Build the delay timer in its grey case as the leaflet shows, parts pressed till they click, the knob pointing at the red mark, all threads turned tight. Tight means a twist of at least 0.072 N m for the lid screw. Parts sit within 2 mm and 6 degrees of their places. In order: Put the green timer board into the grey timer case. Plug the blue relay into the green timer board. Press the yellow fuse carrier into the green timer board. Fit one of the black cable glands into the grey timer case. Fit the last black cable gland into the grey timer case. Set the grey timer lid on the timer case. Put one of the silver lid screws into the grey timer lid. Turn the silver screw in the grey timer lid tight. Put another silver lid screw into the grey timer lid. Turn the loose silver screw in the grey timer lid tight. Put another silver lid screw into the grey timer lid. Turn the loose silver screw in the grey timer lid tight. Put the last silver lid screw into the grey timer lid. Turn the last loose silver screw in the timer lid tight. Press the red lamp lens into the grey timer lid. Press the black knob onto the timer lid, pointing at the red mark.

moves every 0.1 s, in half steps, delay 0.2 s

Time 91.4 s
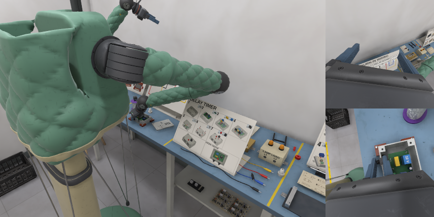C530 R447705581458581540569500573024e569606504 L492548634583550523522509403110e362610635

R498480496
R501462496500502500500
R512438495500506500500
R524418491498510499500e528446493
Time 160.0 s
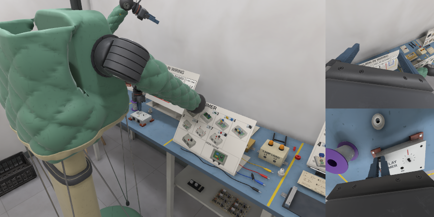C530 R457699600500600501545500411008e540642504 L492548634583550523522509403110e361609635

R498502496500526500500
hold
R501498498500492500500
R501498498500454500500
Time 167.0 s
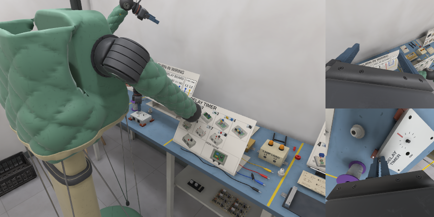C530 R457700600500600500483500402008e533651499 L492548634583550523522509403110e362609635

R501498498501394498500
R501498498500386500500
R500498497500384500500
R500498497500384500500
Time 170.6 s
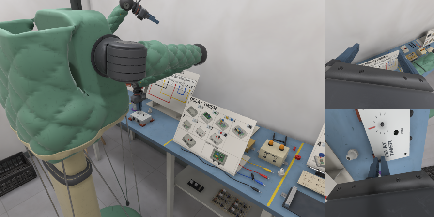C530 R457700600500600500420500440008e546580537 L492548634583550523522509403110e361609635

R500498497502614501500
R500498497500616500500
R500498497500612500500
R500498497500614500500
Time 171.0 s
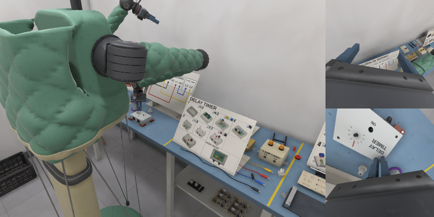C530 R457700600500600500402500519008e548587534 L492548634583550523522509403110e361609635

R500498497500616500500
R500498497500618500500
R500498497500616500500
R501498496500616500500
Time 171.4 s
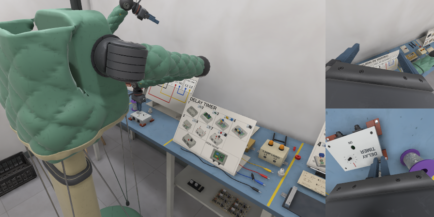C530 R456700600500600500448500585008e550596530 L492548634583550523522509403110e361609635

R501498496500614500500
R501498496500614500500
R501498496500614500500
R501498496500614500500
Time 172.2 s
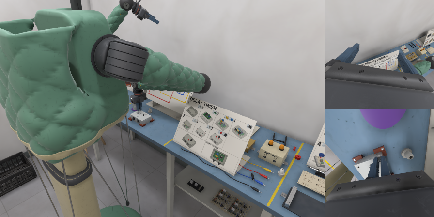C530 R456700600500600500591500542008e549616518 L492548634583550523522509403110e362609635

R501498496500614500500
R501500496500616500500
R501500496500616500500
R500498494500614500500
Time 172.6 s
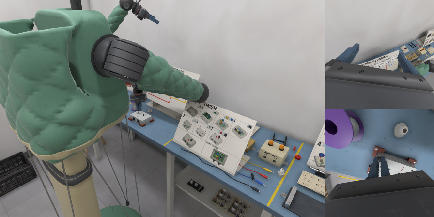C530 R457700600500600500592500461008e546628512 L492548634583550523522509403110e361609635

R500498494500614500500
R500498497500616500500
R500498497500616500500
R498498496500616500500
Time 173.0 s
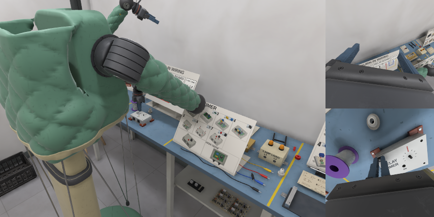C530 R457700600500600500534500406008e541641505 L492548634583550523522509403110e361609635

R498498496500598500510
R500498497500522500508
R500498497500438500500
R500498497500392500500
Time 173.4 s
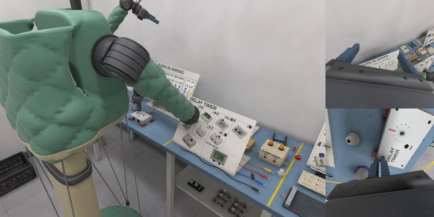C530 R457700600500600500476500403008e534650500 L492548634583550523522509403110e361609635

R501498498500384500500
R500498497500386500500
R500498497500384500500
R498498496500386500500
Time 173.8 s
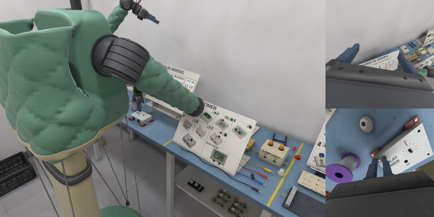C530 R457700600500600500554500416016e542637507 L492548634583550523522509403110e361609635

R500498497500386500500
R500498497500386500500
R500498497500384500500
R500498497500386500500
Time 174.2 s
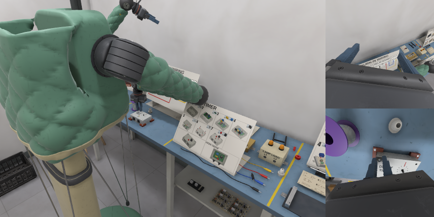C530 R457700600500600500599500483016e547624514 L492548634583550523522509403110e361609635

R501498496500386500500
R501498496500386500500
R501498496500386500500
R500498497500384500500
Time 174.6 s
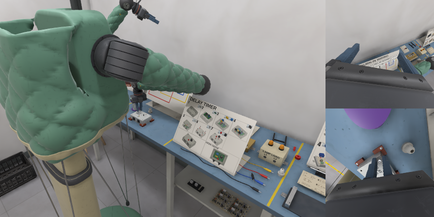C530 R457700600500600500579500562016e550612521 L492548634583550523522509403110e361609635

R500498497500384500500
R501498498500384500500
R503498497498386499500
R501498498501384498500
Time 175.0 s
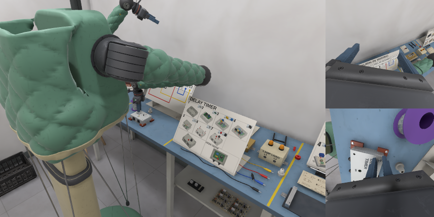C530 R456700600499600500507500600016e550602526 L492548634583550523522509403110e361609635

R498498499500384500500
R500498497500384500500
R500498497500384500500
R500498497500386500500
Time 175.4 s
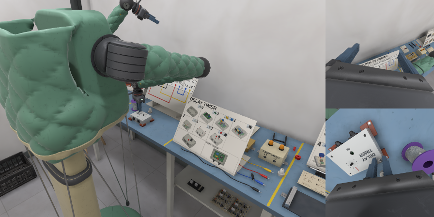C530 R457700600500600500430500572016e549592531 L492548634583550523522509403110e361609635

R503498497500386500500
R501498498500386500500
R500498497500384500500
R500498497500384500500
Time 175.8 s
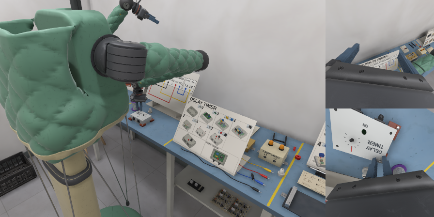C530 R457700600500600500400500496016e547584535 L492548634583550523522509403110e361609635

R500498497500394500484
R500498497501434498500
hold
R498498499500496500500
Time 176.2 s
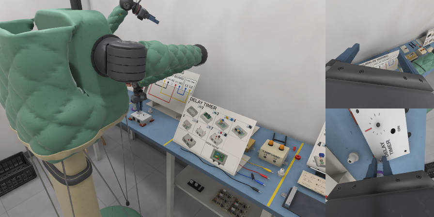C530 R457700600500600500426500432008e545579538 L492548634583550523522509403110e361609635

hold
hold
hold
hold
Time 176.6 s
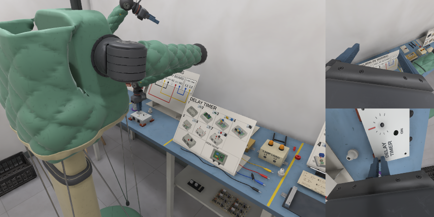C530 R457700600500600500428500431008e545579538 L492548634583550523522509403110e361609635

R498498499502546501500
R498498499502594501500
R500498497500614500500
R501498496500616500500
R501498496500616500500
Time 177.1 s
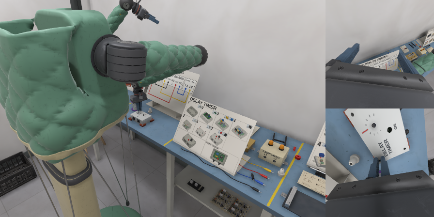C530 R457700600500600500406500467008e547583536 L492548634583550523522509403110e361609635

R500498497500616500500e501540487
R500498497500612500500
R500498497500616500500
R501498496500616500500
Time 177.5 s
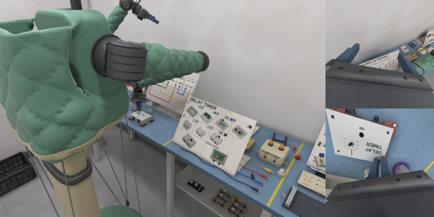C530 R456700600500600500412500547008e548590533 L492548634583550523522509403110e361609635

R501498496500614500500
R501498496500616500500
R501498496500618500500
R501498496500614500500
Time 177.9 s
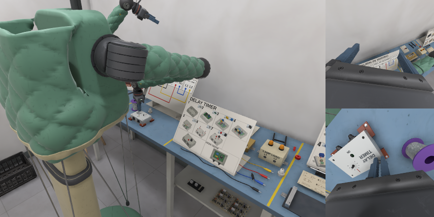C530 R456700600500600500477500597008e550599528 L492548634583550523522509403110e361609635

R501498496500616500500
R501498496500614500500
R501500496500614500500
R501500496500614500500
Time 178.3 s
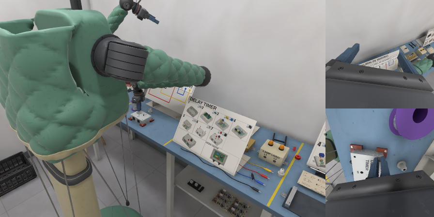C530 R456700600499600500557500582008e550609522 L492548634583550523522509403110e361609635

R502498494500614500500
R502498494500614500500
R500500494498612499500
R501500496498614499500
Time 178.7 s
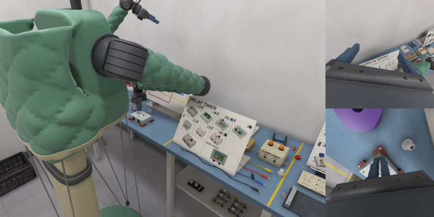C530 R456700600499600501599501512008e549621516 L492548634583550523522509403110e361609635

R500498494500614500500
R500498494500616500500
R500498494500616500500
R498498496500614500500
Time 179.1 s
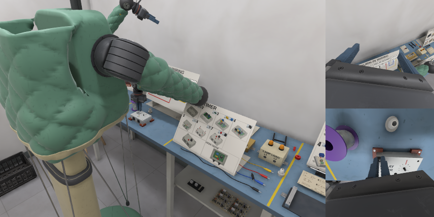C530 R457700600500600500576500435008e544633509 L492548634583550523522509403110e361609635

R498498496500616500500
R498498496500612500500
R498498496500600500510
R500498497500524500508
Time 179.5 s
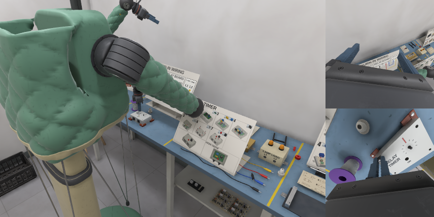C530 R457700600500600500503500400008e537646502 L492548634583550523522509403110e361609635

R500498497500436500500
R498498499500394500500e540436543
R500498497500386500500
R501498498500384500500
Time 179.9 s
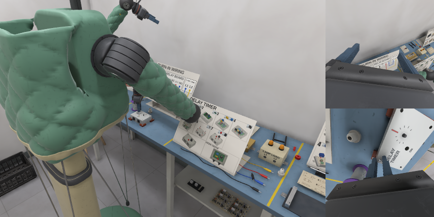C530 R457700600500600500504500400016e539643504 L492548634583550523522509403110e361609635

R500498497500384500500
R500498497500386500500
R500498494500384500500
R501498496500386500500
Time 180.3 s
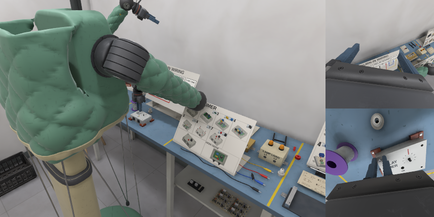C530 R457700600500600500577500436016e546629512 L492548634583550523522509403110e361610635

R500498497500384500500
R500498497500384500500
R500498494498386499500
R500498494498388499500
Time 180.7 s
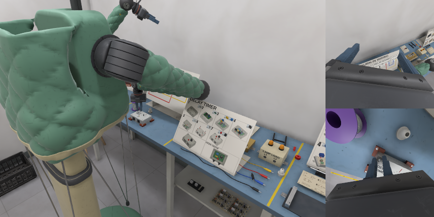C530 R456700600500600501599500515016e549617518 L492548634583550523522509403110e361609635

R500498497500384500500
R501498498500384500500
R501498496500386500500
R501498496500384500500
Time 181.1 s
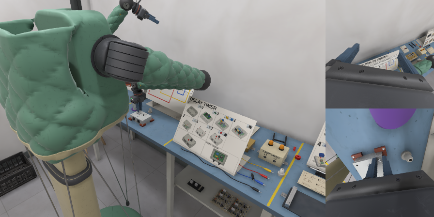C530 R456700600500600500556500583016e550606524 L492548634583550523522509403110e362609635

R500498497500386500500
R501498498498386499500
R501498498500386500500
R500498500500386500500
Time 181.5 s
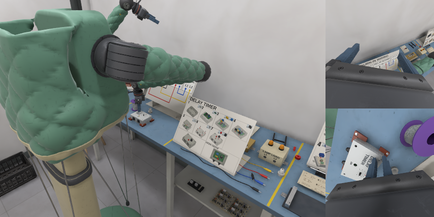C530 R456700599500600500475500597016e550596529 L492548634583550523522509403110e362609635

R500498497500386500500
R500498497500386500500
R500498497500388500500
R500498497500386500500
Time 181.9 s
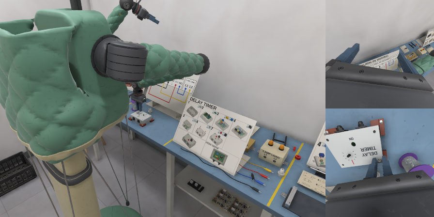C530 R457700600500600500411500547016e548587534 L492548634583550523522509403110e362609635

R500498497500384500500
R500498497501386498500
R498498499500394500500
R498498496500430500500
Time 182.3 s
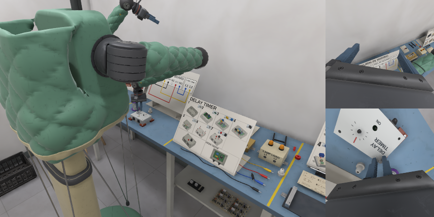C530 R457700600500600500406500466016e546580537 L492548634583550523522509403110e362609635

hold
R501498496
R501498496500500500484
hold
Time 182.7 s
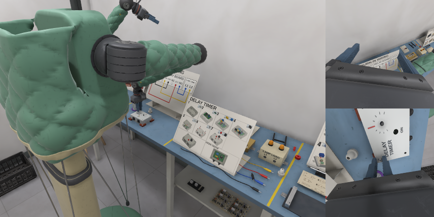C530 R456700600500600500428500431016e545578538 L492548634583550523522509403110e362609635

hold
hold
hold
hold
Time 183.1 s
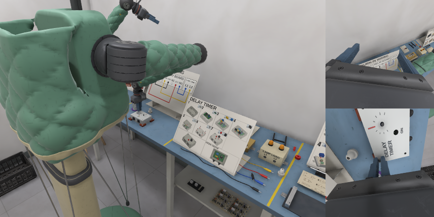C530 R457700600500600500428500431008e545578538 L492548634583550523522509403110e362609635

R500498497500548500500
R500498497500594500500
R500498497500612500500
R500498497500614500500
R500498497500614500500
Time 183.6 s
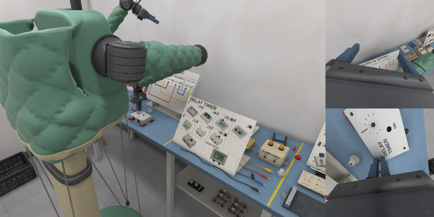C530 R457700600500600500405500467008e547582536 L492548634583550523522509403110e362609635

R500498497500616500500e501540487
R500498497500614500500
R500498497500616500500
R500498497500614500500
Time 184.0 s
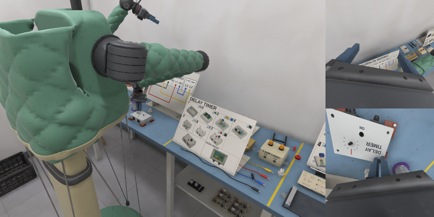C530 R457700600500600500412500548008e548589533 L492548634583550523522509403110e361609635

R501498496500614500500
R501498496500614500500
R501498496500616500500
R501498496500614500500
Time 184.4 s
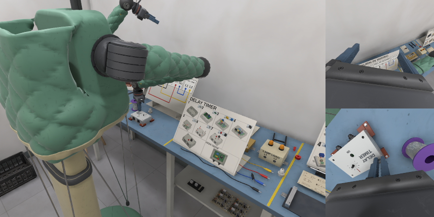C530 R457700600500600500477500597008e550598528 L492548634583550523522509403110e361609635

R500498494500614500500
R500498494500616500500
R501498496500616500500
R501498496500614500500
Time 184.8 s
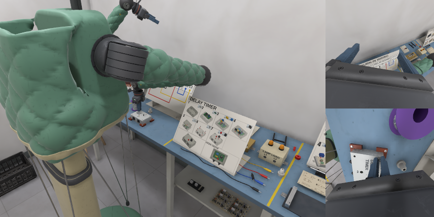C530 R456700600500600500557500582008e550608523 L492548634583550523522509403110e361609635

R501498496500614500500
R501500496500614500500
R501500496500614500500
R501498496500614500500
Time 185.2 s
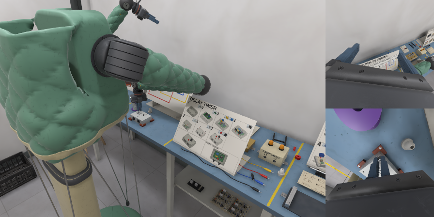C530 R456700600500600500599500513008e549620517 L492548634583550523522509403110e361609635

R501498496500612500500
R500500497500616500500
R500500497500614500500
R500498494500616500500
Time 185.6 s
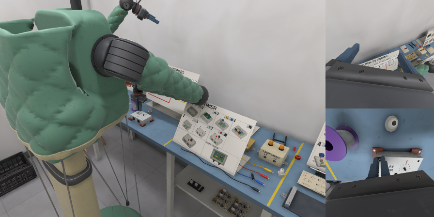C530 R457700600500600500576500435008e545632510 L492548634583550523522509403110e361609635

R500498494500616500500
R500498497500614500500
R500498497500600500510e460548478
R500498497500522500508
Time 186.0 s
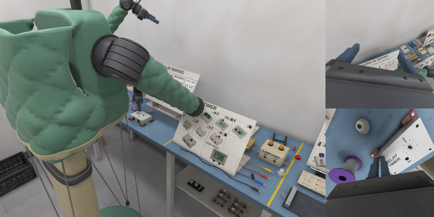C530 R457700600500600500502500400008e537645502 L492548634583550523522509403110e361609635

R500498497500438500500
R500498497501394498500
R501498498500386500500
R501498498500382500500
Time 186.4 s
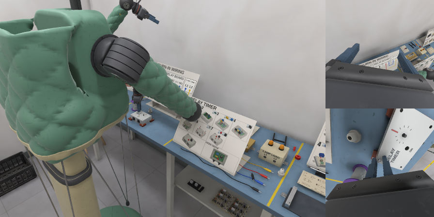C530 R457700600500600500503500400016e540641505 L492548634583550523522509403110e361609635

R501498498500384500500
R500498497500386500500
R503498497500384500500
R501498496500384500500
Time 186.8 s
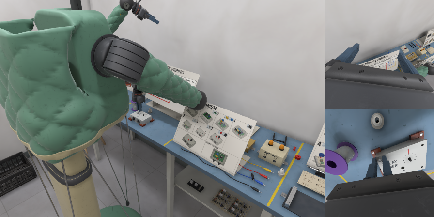C530 R457700600500600500577500436016e546628512 L492548634583550523522509403110e361609635

R501498496500384500500
R498498496500384500500
R498498496500386500500
R500498497500386500500
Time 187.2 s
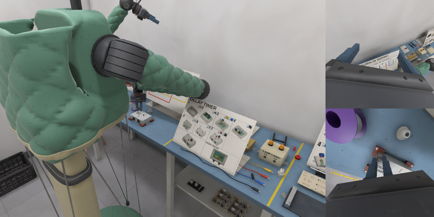C530 R457700600500600500599500515016e549616519 L492548634583550523522509403110e361609635

R501498496500388500500
R501498496500386500500
R503498497498384499500
R501498498500386497500
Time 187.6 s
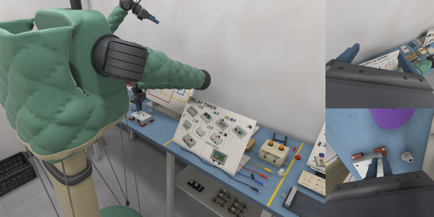C530 R456700600500600500556500583016e550605524 L492548634583550523522509403110e361609635

R500498500500388500500
R500498497500384500500
R501498496500386500500
R501498496500384500500
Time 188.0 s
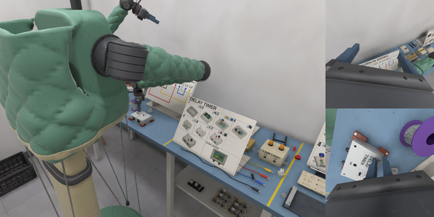C530 R456700600500600500476500597016e549595530 L492548634583550523522509403110e361609635

R501498498500384500500
R500498497500384500500
R501498498500386500500
R500498497500386500500
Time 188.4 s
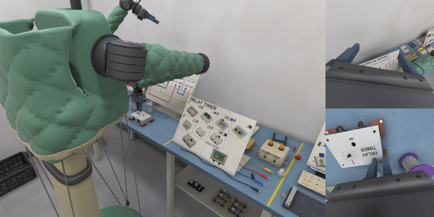C530 R457700600500600500411500547016e548587534 L492548634583550523522509403110e361609635

R500498497500386500500
R498498496500386500500
R500498497500392500500
R500498497500430500500
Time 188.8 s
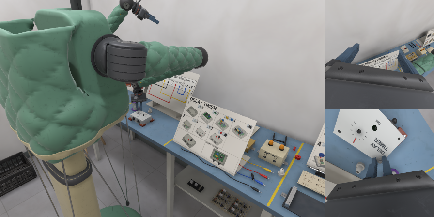C530 R457700600500600500406500466016e546580537 L492548634583550523522509403110e361609635

hold
R500498497500496500500
R500498497501500498484
hold
